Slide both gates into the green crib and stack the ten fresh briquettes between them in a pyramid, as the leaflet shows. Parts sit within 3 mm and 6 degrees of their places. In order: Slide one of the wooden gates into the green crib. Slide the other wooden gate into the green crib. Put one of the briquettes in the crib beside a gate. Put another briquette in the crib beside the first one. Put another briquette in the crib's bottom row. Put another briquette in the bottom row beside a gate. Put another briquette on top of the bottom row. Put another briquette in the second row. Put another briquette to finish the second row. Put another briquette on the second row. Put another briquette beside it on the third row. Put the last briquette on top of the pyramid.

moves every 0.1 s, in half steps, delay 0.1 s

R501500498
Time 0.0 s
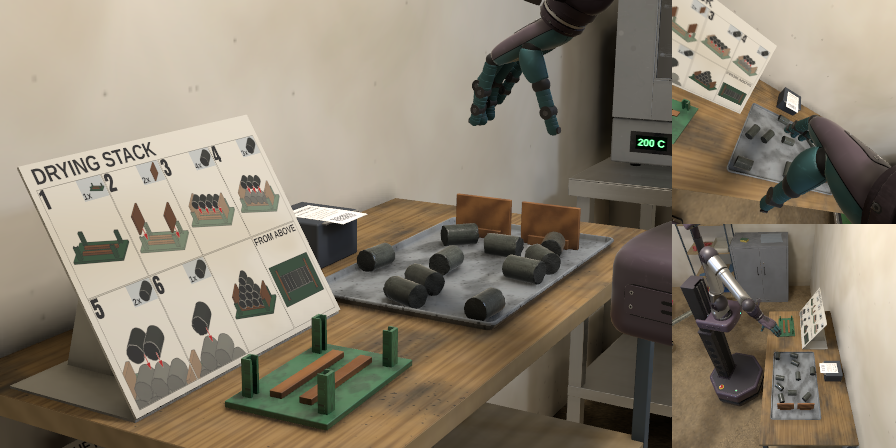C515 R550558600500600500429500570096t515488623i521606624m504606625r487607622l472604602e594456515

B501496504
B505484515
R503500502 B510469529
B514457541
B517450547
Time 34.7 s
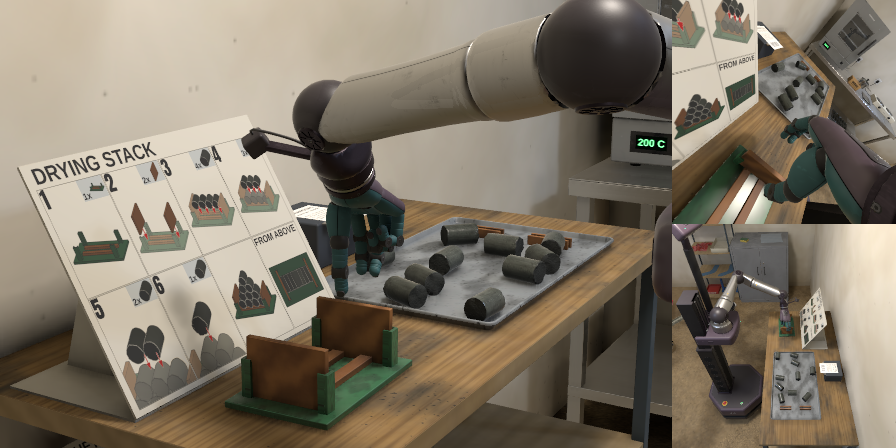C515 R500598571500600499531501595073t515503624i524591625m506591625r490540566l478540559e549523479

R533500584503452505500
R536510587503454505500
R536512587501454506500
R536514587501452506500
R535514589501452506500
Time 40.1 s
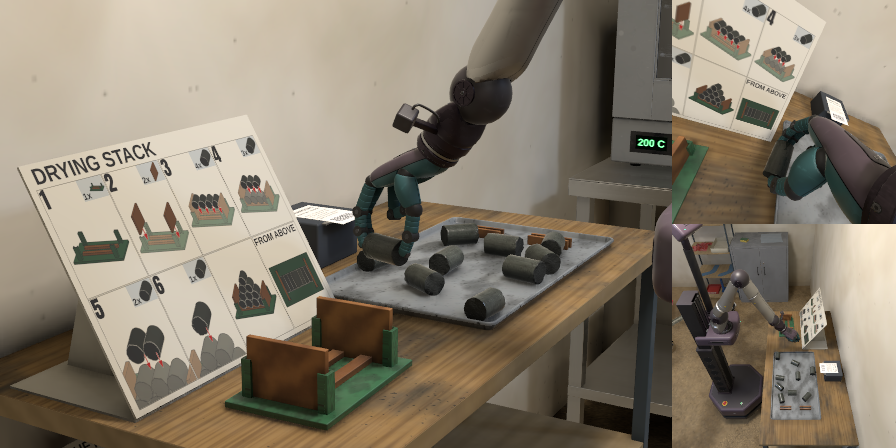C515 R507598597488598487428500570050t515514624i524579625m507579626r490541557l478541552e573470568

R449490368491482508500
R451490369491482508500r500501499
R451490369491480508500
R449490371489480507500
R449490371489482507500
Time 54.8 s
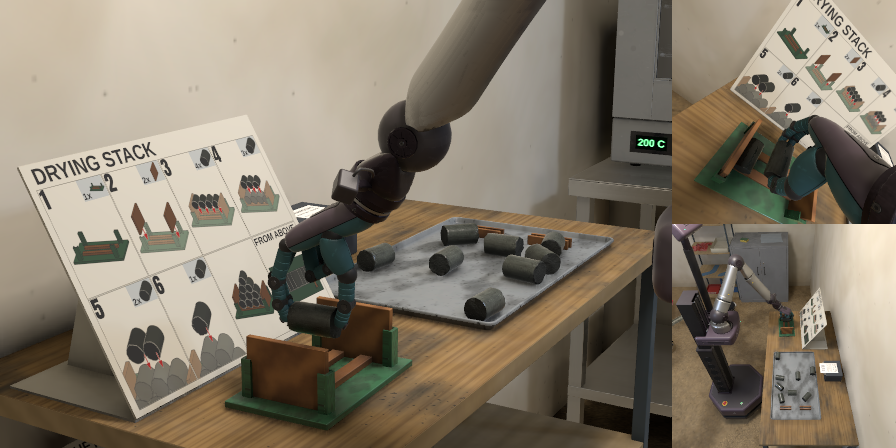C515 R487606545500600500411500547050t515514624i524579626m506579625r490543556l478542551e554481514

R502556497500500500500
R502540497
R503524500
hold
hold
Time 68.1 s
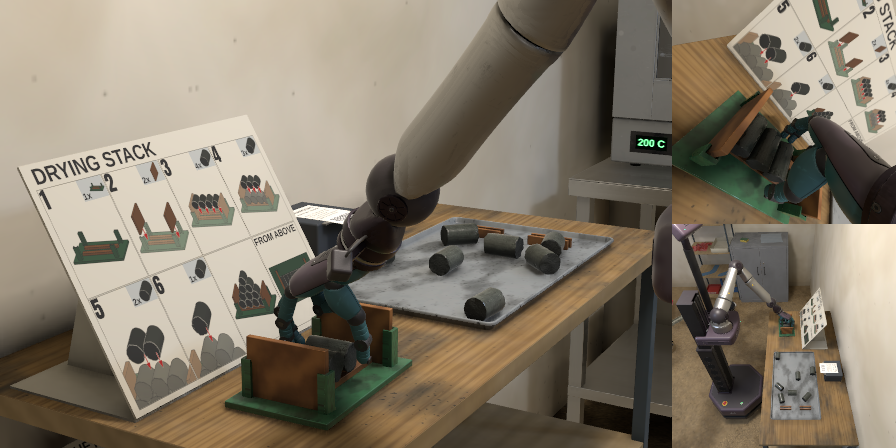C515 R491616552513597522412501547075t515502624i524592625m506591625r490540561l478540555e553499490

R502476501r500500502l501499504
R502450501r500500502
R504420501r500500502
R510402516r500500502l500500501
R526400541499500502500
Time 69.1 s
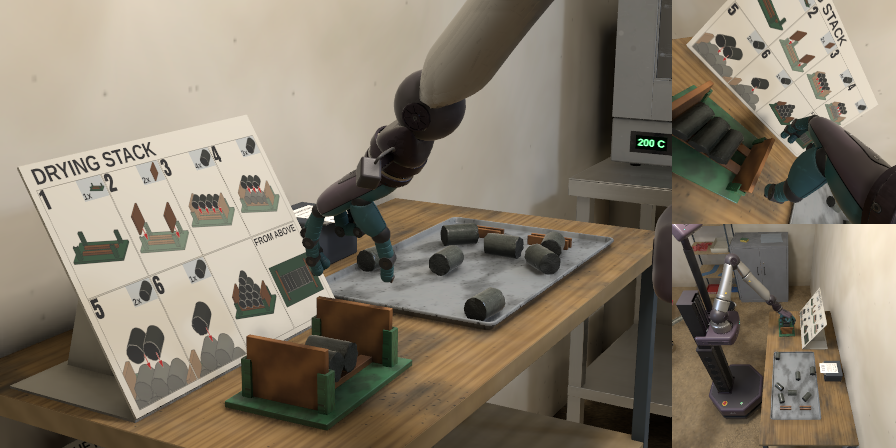C515 R501597571512597520412501548074t515502624i523591626m506591625r490540566l479539559e560477511

R569506626495502503500
R570506624
R572506626496500505500
R570508627496502505500
R570508627496502505500
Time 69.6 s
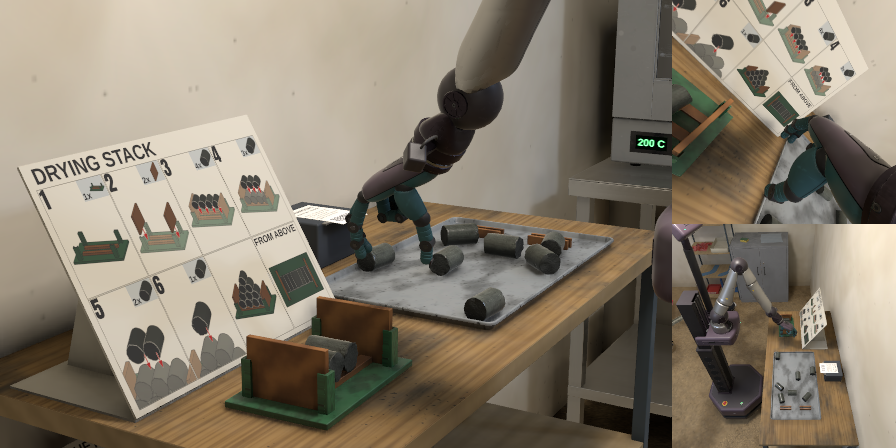C515 R514599596510598517413501549074t515502624i523591626m506591625r490540566l479539559e564470546

R572508628495502503500
R572508628
R571508630496502505500
R572508628496502505500
R572508628
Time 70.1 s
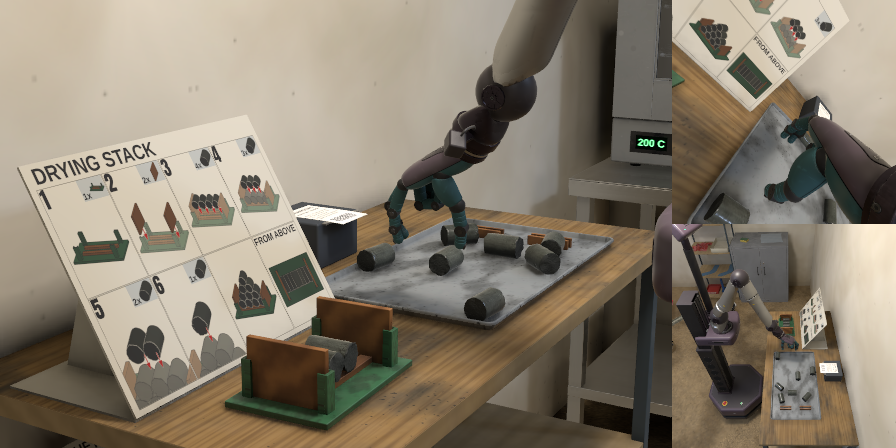C515 R527601622509599514413501549074t515502624i523591626m506591625r490540566l479539559e578471575

R573508630495502503500
R572508628
R573508630495504503500
R573508630
R573508630498504503500
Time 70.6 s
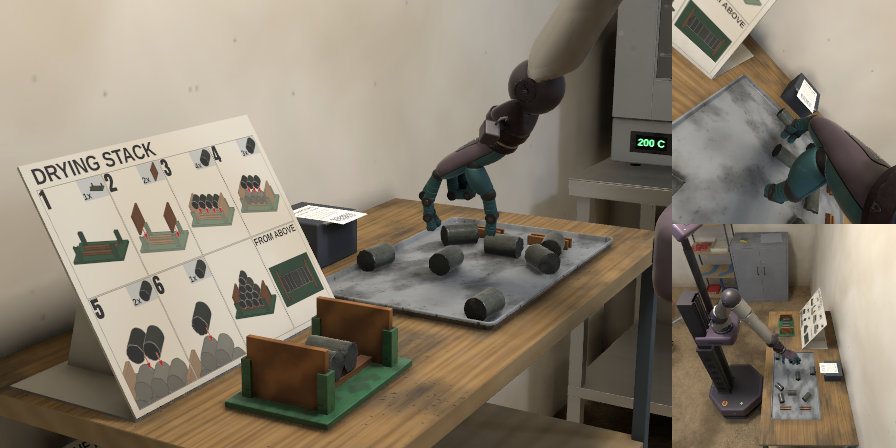C515 R541603647507599510414501550074t515502624i523591626m506591625r490540566l479539559e603480598

R572508628498502503500e640584575
R573508627496502505500e631592563
R569510619e613594551
R562514605498502503500e589590542
R548520584498502503500
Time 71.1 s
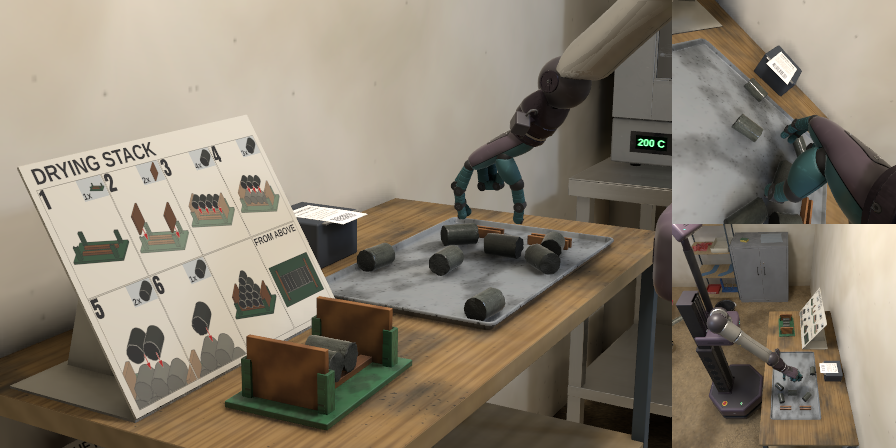C515 R554606672506600508414501551074t515502624i523591626m506591625r490540566l479539559e627497611

R536526561
R523526539
R514522518
hold
R503506500
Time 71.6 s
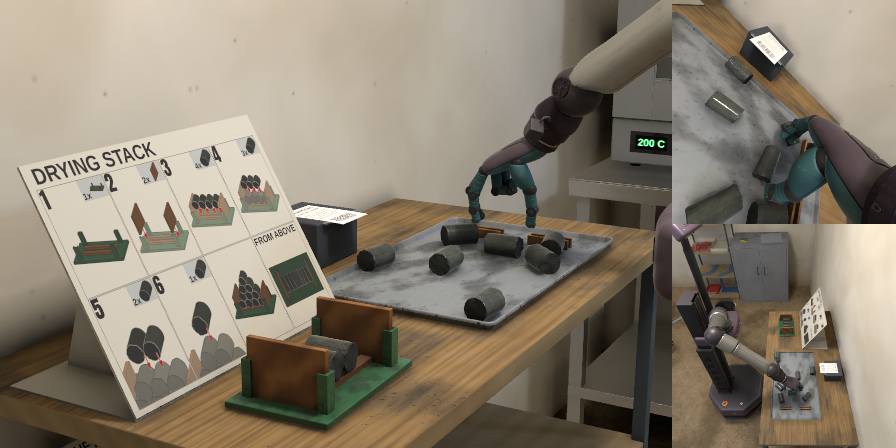C515 R559610681505600507414501552074t515502624i523591626m506591625r490540566l479539559e633507615

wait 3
R500498497
hold
hold
R498498496
R498498493
hold
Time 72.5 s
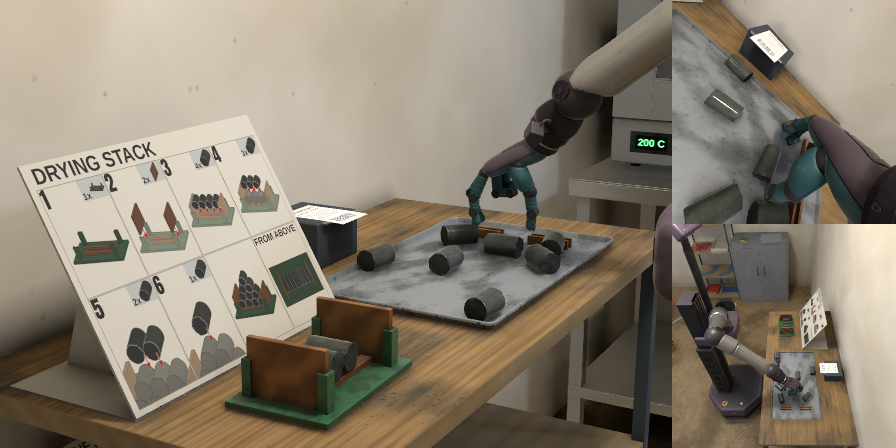C515 R559611681505600507414501552074t515502624i523591626m506591625r490540566l479539559e632507615

hold
hold
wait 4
R501506498t500505500i500496500m500495500
R500518500
R500534500502502501500t500505500i500496500m500495500
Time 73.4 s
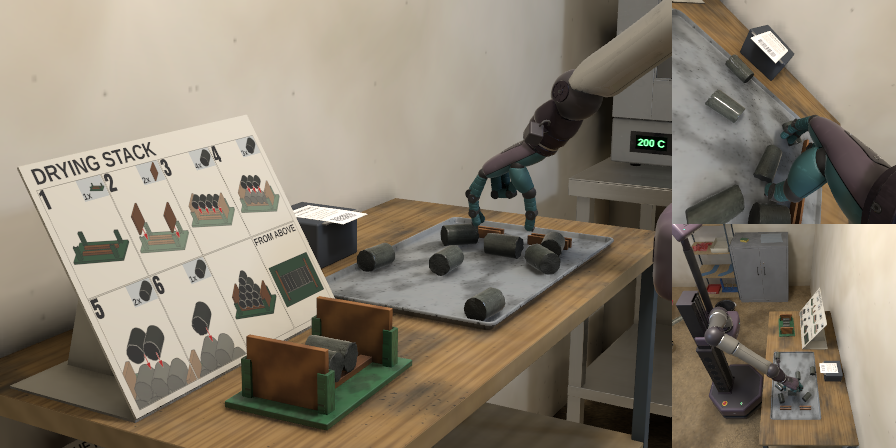C515 R559612680505600507414501552067t515506624i523588626m506588625r490540566l479539559e632508615

R500544500t500505500i500496500m500495500
R501542498t500505500i500496500m500495500
R500532497t500505500i500496500m500495500
Rt500504500i500495500m500495500
Rt500504500i500495500m500495500
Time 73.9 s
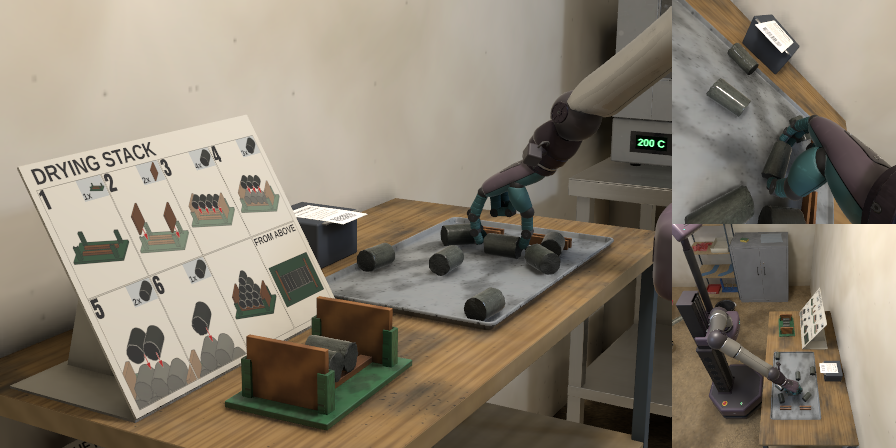C515 R558619681504600507415500552055t515512624i523582626m506581625r490540566l479539559e631512617

Rt500499500i500495500m500498500
Ri500495500m500501500
Rt500503500i500499500m500498500
Rt501511499i500498499m500495499r500501498l500500498
R502484497t501517498i500496499m500493498r500500497l501500497
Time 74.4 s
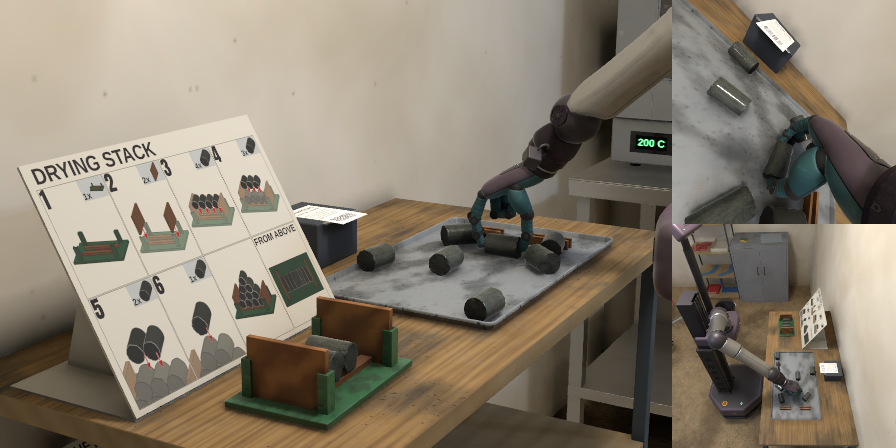C515 R559620681504600507415500552052t515512624i524579625m506579625r490540565l479539559e631512618

R500466497i500494499m500493498
R498432493503500500500t501515498i499492499m500492498r500500497l501501497
R494408485504500498500r500500497
R479400458507498495500l500500498
R463408430511498493500r500500497l500500498
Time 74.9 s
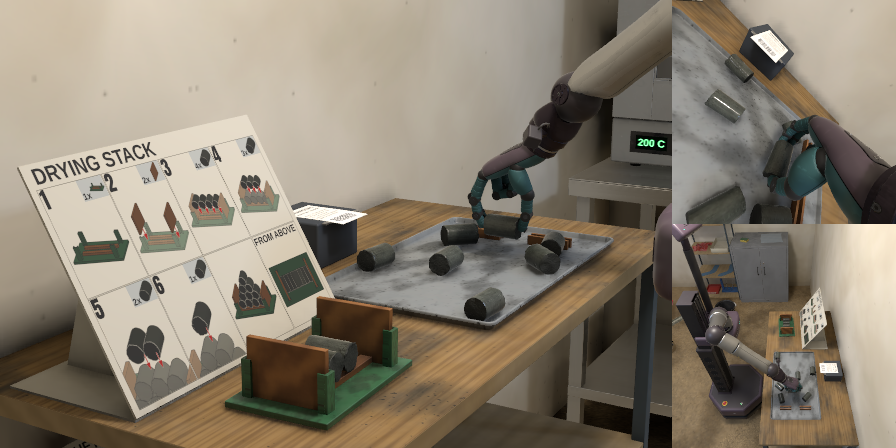C515 R558607679505599509415500552050t515514624i523579625m507579625r490540561l479540555e630502613

R447436399512498492500
R438464382512498492500i500493500r500501497l500501498
R435482372511498493500
R435490369511498493500
R437490374513498493500t500515498r499501499l500501499
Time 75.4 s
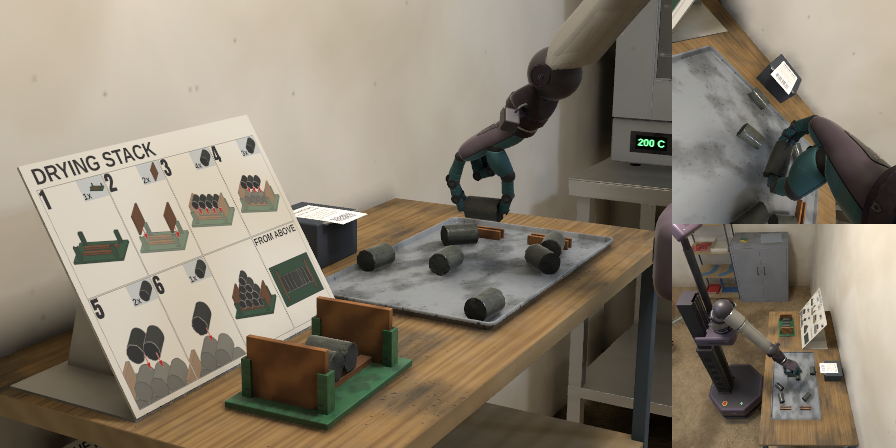C515 R546600657511598517414500551050t515514624i524579626m507579625r490541557l479540552e605479598

R439490378513500493500
R439488380513500493500
R441490382512500494500r500501499l500501499
R439490383512498494500
R439492383513498493500
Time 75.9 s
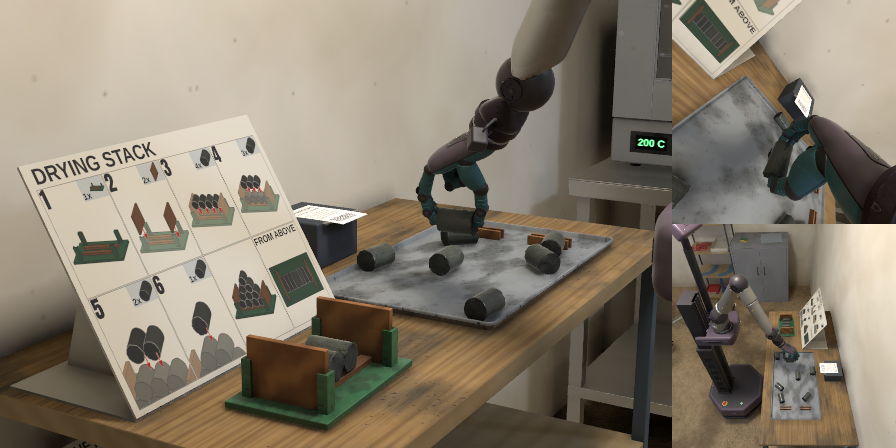C515 R533598633515596525414500550050t515514624i524579626m507579625r490542556l478542551e574471572

R439492383513498493500
R438492382513498493500
R439494380512498492500
R439496378512498492500
R437496376512498492500
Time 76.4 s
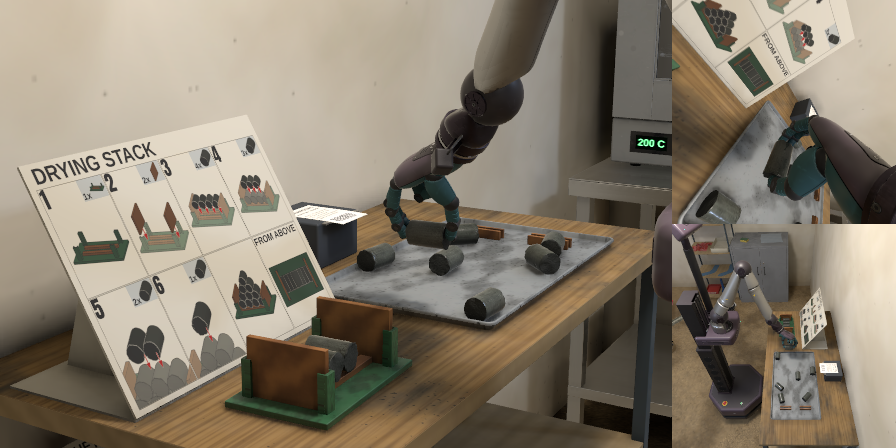C515 R521597610520592533413500550050t515514624i524579626m507579625r490542556l478542551e558473540

R434494374513498493500
R432492370513498493500
R431492369515498494500
R431492369515496494500
R431492369515496494500
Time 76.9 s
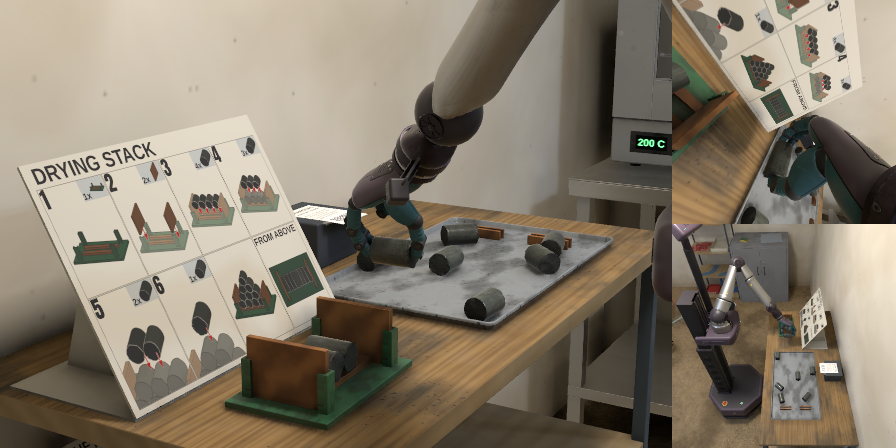C515 R508596585524588542413500549050t515514624i524579626m507579625r490542556l478542551e555490496

R434494371512496494500
R441498382512498494500t502515499r500501500
R450504399509498495500
R463514425508500496500
R474520449505500497500
